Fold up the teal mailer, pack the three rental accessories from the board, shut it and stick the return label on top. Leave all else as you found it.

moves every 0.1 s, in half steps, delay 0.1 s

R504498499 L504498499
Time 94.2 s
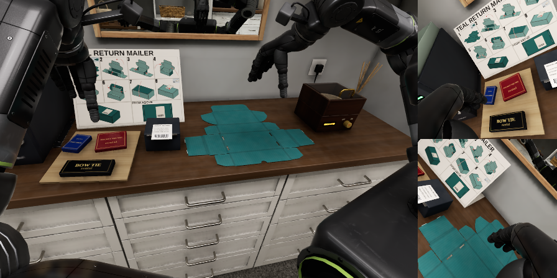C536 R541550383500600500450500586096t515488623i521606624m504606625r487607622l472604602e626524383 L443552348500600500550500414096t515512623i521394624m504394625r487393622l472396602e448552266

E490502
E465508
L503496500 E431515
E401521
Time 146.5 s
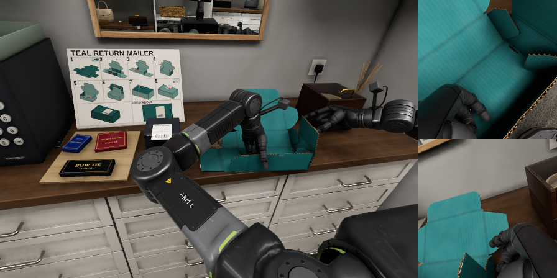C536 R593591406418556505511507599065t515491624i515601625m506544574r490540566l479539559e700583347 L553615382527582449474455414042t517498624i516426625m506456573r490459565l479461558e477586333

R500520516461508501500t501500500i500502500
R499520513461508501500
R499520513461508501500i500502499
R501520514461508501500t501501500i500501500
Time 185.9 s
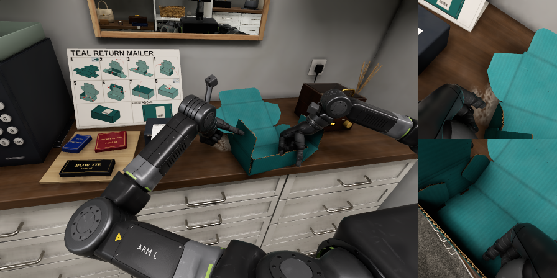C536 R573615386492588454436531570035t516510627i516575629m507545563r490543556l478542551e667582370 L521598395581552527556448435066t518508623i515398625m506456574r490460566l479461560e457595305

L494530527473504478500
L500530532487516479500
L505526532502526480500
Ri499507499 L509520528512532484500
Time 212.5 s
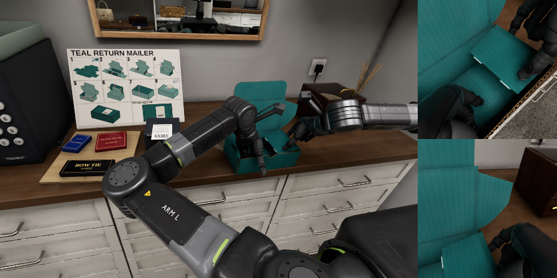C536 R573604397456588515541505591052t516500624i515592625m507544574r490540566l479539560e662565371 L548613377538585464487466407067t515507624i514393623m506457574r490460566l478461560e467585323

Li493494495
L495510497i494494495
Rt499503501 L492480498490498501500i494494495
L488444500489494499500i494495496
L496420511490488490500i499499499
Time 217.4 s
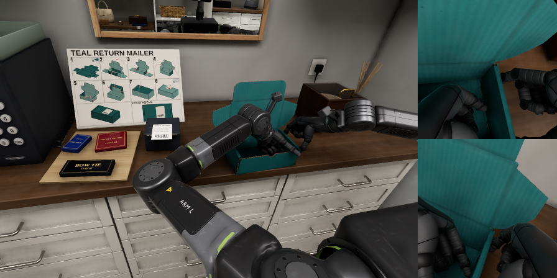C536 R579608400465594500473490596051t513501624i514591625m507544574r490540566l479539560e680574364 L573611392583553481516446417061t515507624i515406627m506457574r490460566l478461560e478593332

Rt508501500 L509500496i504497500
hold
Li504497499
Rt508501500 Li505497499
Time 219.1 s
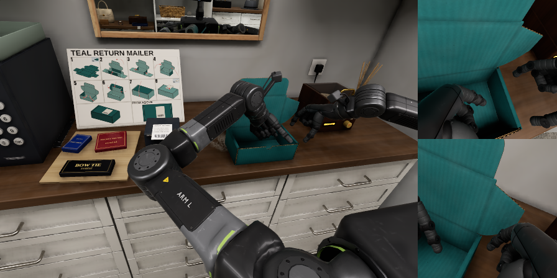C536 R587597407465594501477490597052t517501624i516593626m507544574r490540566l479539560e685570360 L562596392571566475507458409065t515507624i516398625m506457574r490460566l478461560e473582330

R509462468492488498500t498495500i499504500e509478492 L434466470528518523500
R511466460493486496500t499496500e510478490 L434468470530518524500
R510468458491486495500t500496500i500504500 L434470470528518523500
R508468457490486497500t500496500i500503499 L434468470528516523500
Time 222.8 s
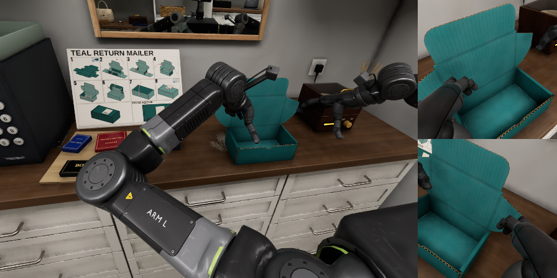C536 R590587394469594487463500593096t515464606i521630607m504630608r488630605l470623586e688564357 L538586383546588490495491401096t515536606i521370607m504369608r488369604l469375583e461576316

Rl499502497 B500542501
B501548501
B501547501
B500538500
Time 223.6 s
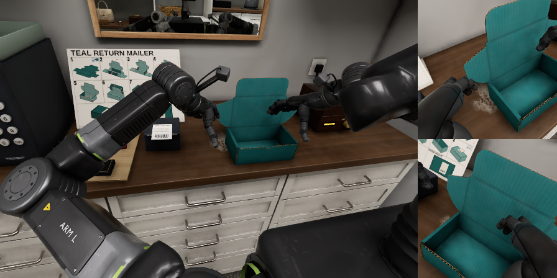C536 R564586389469594487462500593096t515464606i521630607m504630608r488631604l470623586e662565352 L512586377546588490495492400096t515536606i521370607m504369608r488369604l469375583e435576311

hold
hold
hold
hold
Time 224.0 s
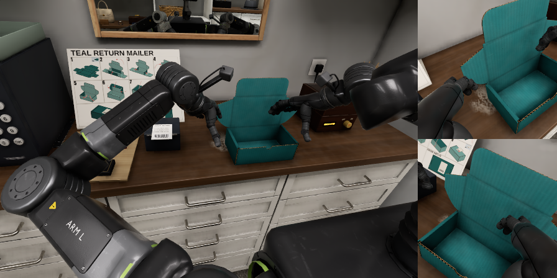C536 R564587389469594487462500593096t515464606i521630607m504630608r488631604l470623586e662565352 L513586378546588490495492400096t515536606i521370607m504369608r488369604l469375583e435576311

hold
hold
hold
hold
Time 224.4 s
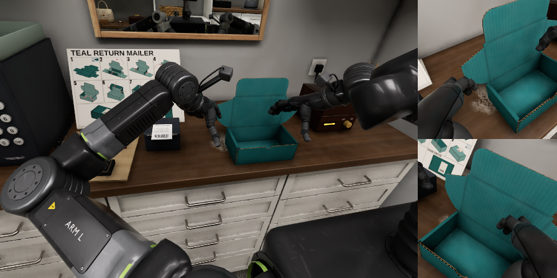C536 R564587389469594487462500593096t515464606i521630607m504630608r488631604l470623586e662565352 L513586378546588490495491400096t515536606i521370607m504369608r488369604l469375583e435576311

R512492507497498505500t500504505i500495504m500495504r500495505l501498502 L461504508501496507500t500499501i500502501m500501500r500502502l501502502
R525488517494496510500t500508508i500492507m500492507r500492507l502496505 L422512520500492516500t500496503i500504502m500502501r500504504l501503504
R533484523495496513500i500498501m500499500r500494505l501498502 L397516527500490521500t500497504i500504504m500504504
R533484523495494513500t500506504i500497502m500499500r500495504l500498502 L397518527501490523500t500496503i500502502m500501501r500505504l501503504
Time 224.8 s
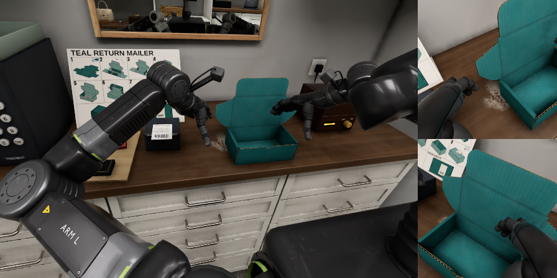C536 R567585391465592484461501592096t515469612i521624612m504625613r488625610l471619590e664566351 L503588380541591491499491400096t515534608i521373608m504371609r488372607l470377586e434576309

R532484520494494515500t500500501i500496503m500496503r500496503l501496504 L397516527501490523500t500501500i501500500m500501501r500503502l500501502
R534484521492496514500t500504503i500490508m500489509r500493505l501494506 L399516528501490523500t500497502i500505504m500505504r500504503l501503504
R533484523493496512500t500508505i500489508m500489509r500489507l501490508 L399516528501490523500t500497503i500504504m500505504
R533484523493494512500t500509505i500488508m500489508r500488507l500489508 L399518528501490523500t500496503m500505504r500504503l501503503e494492490
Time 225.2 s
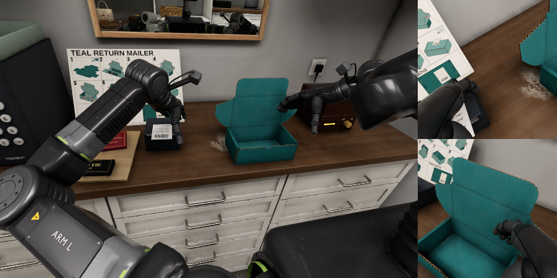C536 R574582396457587478457501590096t515475616i521616618m504617619r488616616l472612596e669569347 L480592387525597494507492401096t515531611i521377613m504376613r488377611l471381591e431576304

R533484523494494515500t500507504i500488507m500488506r500488506l500491507 L397518527501490523500t500497502i500504503m500504504e494492487
R532486520494496515500t500505503i500489505m500488504r500490503 L400516526502490522500t500498502i500505504m500504504r500504503l501503503e497494494
R532486520495496513500t500506503m500489502r500491501l500497502 L400516526502490522500t500498501m500504503e498498496
R531484522493496512500t500509503i500495501m500495500r500492500l500496502 L399518528501490523500t500498501i500505503m500505503r500504503l500504503e500498500
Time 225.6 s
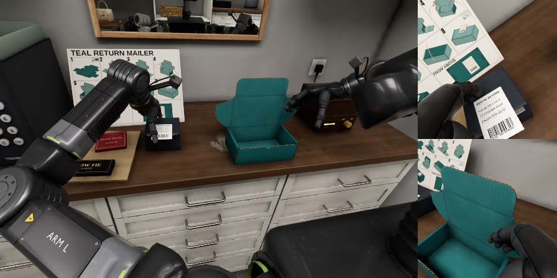C536 R579580400450583474454501589096t515483621i521604625m504604625r488603621l472603603e671570345 L462595392513599495514493401096t515527614i521381616m504380617r488381614l472384593e430575303

R533486523493494512500t500512503i500494500m500495500l500496502 L399518528501490523500t500497502
R531484522494494515500t500510502i500492500m500493500r500494500l500495503 L399516528502490522500t500495503i500504503m500504503r500504503l500504503
R532486520494496515500t500508501i500489500m500489500r500494500 L400518526502490522500m500503502l500502502
R531484522493496512500t500509500i500494500m500493500r500492500l500496502 L399518528501490523500t500496502i500504502m500504502r500504502l500503503
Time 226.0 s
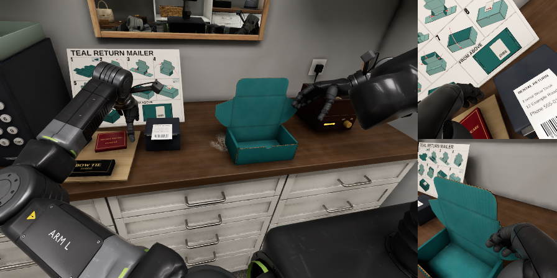C536 R585577405444576468451500587084t515495624i521595625m504595625r488595621l472598606e671572345 L442599398499600496522496402096t515523617i521385620m504385621r488385617l472388597e430575303

R533484523493494512500t500512500i500495500m500492500l500493503 L399518528501490523500t500497502
R529486521493494512500t500511500i500496500r500494500l500494502 L405518526502490522500t500497502m500502501
R520490514t500505500i500495500m500495500r500495500 L438512516501494514500t500498501i500501501
R508494502t500503500i500495500m500497500l500495500 L475502507t500492502i500505502m500503501
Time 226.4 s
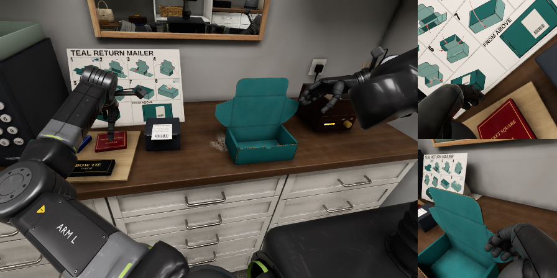C536 R591574409439570463448500585063t515508624i521587625m504586625r488587621l472589609e671573345 L422603404485599495528499404096t515519619i521389621m504388622r488388618l472391599e432575306

Rt500506500 Lt500499501i501500500m500500501
Rt500501500l500498500
Rt500506500i500497500m500498500 L502498497i500497499m500499500
Rt500498500i501500500m500499500
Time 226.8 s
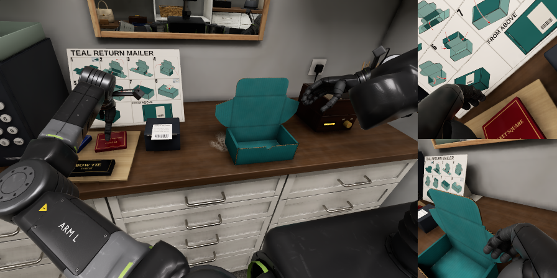C536 R591574409439570463448500585056t515512624i521583625m504584625r488584621l472586609e671574346 L421603404484599495528500404096t515517620i521390621m504389623r488388618l472391599e433575307

Ri500501500
Rt500497500
L501502498t500501499i500499499m500499499r500499500l500499499
L499528497
L498556496500498500500e495520488
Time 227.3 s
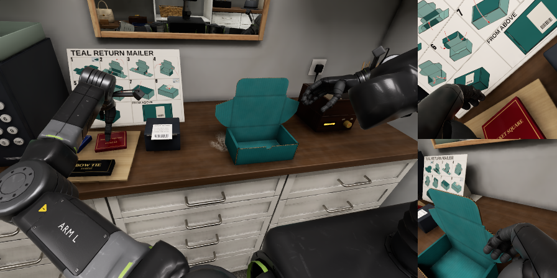C536 R591574409439570463448500585057t515511624i521583625m504583625r488584621l472586609e671574346 L421604404484599495528500404096t515517620i521389621m504389623r488388618l472391599e432575307

L498564495l499497498e494520490
L499550497
L501526498
Ll501500500
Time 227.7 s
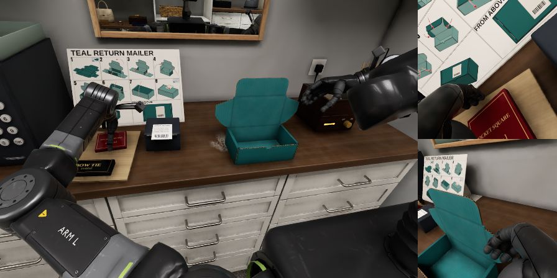C536 R591574409439570463448500585057t515511624i521583625m504583625r488584621l472586609e670574346 L420615404484599495529500404096t515518620i521388620m504388622r488387618l472390598e432579305

Ll501501501
hold
Lt500495503i500504503m500505503r500506503l500509506
Lt500490505i500510505m500511503r500512503l500512507
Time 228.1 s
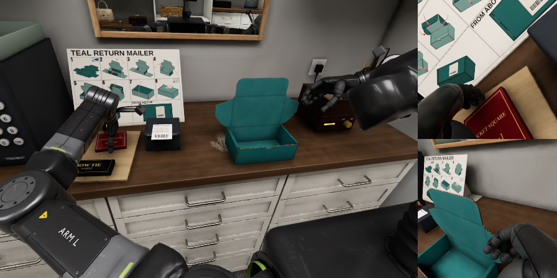C536 R591574409439570463448500585057t515511624i521583625m504583625r488584621l472586609e671574346 L420616404484599495529500404096t515518620i521388620m504388622r488387618l472390599e431579305

Lt500489504i500513504m500512502r500513503l500507504
Lt500492502i500509502m500504501r500506501
Lt500494502i500501501m500498501l500499500
Lt500485504i500504502m500500501r500502500
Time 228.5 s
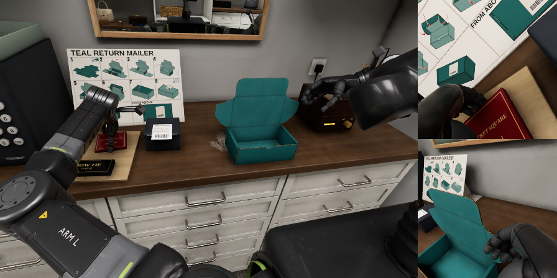C536 R591574409439570463448500585057t515511624i521583625m504583625r488584621l472586609e671574346 L420616404484599495529500404096t515511623i521398625m504397625r488399622l472399604e431579305

Lt500476504i500510503m500504501r500503501
Li500512503r500504501
L501494498t500476503i499516503m500508500l500503501
L501484498
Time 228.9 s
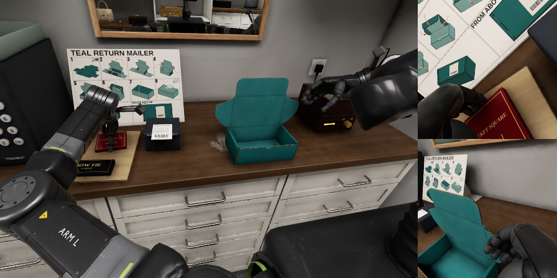C536 R591574409439570463448500585057t515511624i521583625m504583625r488584621l472586609e670574346 L420616404484599495529500404096t515507625i521396625m504397626r488399622l472400604e431579305

L501456498m500508500l500502501
L499420497i500514503
L499416497
L501448498
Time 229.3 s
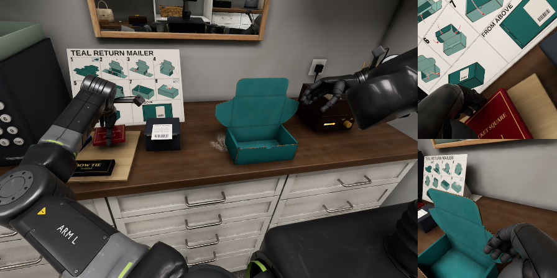C536 R591574409439570463448500585057t515511624i521583625m504583625r488584621l472586609e670574346 L420606404484599495529500404095t515507624i521398625m504398625r488400622l472402606e432577306

hold
hold
hold
L537474496500514500500
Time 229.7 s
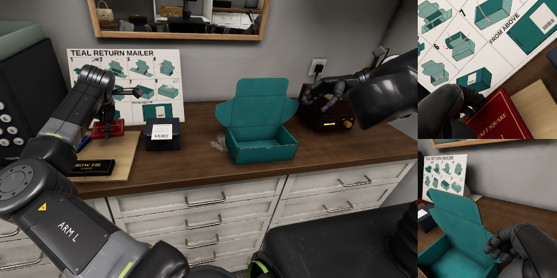C536 R591574409439570463448500585057t515511624i521583625m504583625r488584621l472586609e671574346 L420602404484599495529500404095t515507624i521397625m504398625r488400622l472402606e432574307

L576452495500526500500
L604442490502536501500e500480500
L608454483500538500500
L608472472500538500500
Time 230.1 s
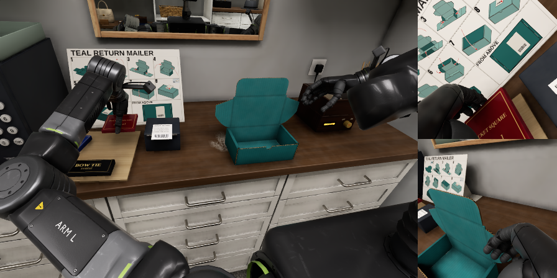C536 R591574409439570463448500585057t515511624i521583625m504583625r488584621l472586609e671574346 L435595403482598498512501401095t515507624i521397625m504398625r488400622l472402606e432572307

L608488467500538500500
L609496463498538499500
L611498462498538499500
L612496460498536499500e500500500
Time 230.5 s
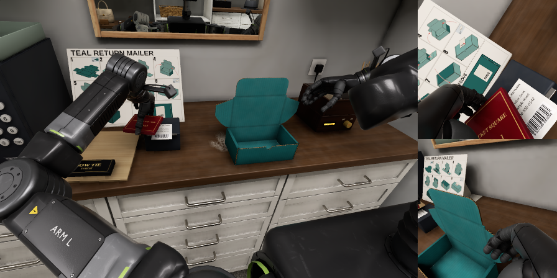C536 R591574409439570463448500585057t515511624i521583625m504583625r488584621l472586609e671574346 L455592397482598502487500401095t515507624i521397625m504398625r488400622l472402606e431572305

L612496460500536500500e503498506
L611496462498538499500e506498510
L610496464499538497500
L611496462499538497500
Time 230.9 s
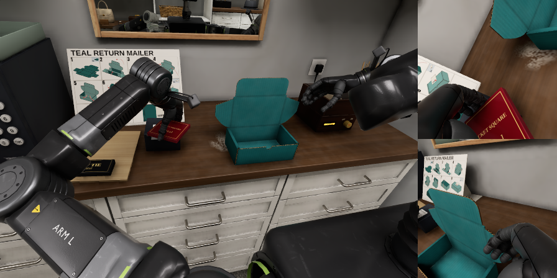C536 R592574409439570463448500585057t515511624i521583625m504583625r488584621l472586609e670574346 L477592390483598507462500407095t515507624i521397625m504398625r488400622l472402606e432572306

L609498463500538500500
L612498469500538500500
L610498480500538500500
L608498497498540499500e539494552
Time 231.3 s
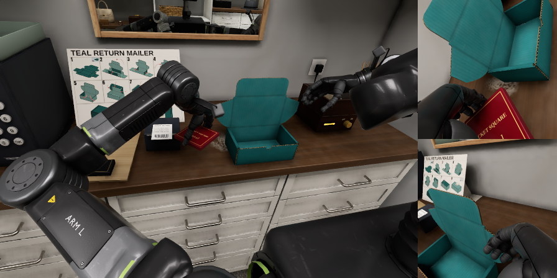C536 R591574409439570463448500585057t515511624i521583625m504583625r488584621l472586609e670574346 L499592384485598511440500420095t515507624i521397625m504398625r488400622l472402606e435573311

L603500513498540499500e551496561
L602500523501540498500e558500563
L603502526501540498500
L603502526501540498500t501478503m500507501
